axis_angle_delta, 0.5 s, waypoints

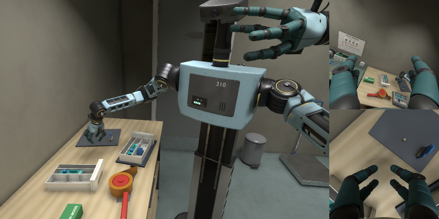R 235 -606 107, -6 -35 -94, -98 20 -1, 26, tips 19 -21 131, 19 21 131, -19 21 131, -19 -21 131. L 380 136 691, 48 -87 -7, -80 -47 38, 112, tips 19 66 131, 19 -66 131, -19 -66 131, -19 66 131. Base. Camera 800 223 679, -78 -50 -37, -55 83 4

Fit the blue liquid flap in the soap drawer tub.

right position: -15.7 -4.9 -0.9; rotation: 0.14 -0.05 -0.99 37.0; gripper: 2.5; thumb: 0.0 0.0 0.0; index: 0.0 0.0 0.0; middle: 0.0 0.0 0.0; ring: 0.0 0.0 0.0
left position: 0.0 0.0 0.0
base: 0.0 0.0 0.0
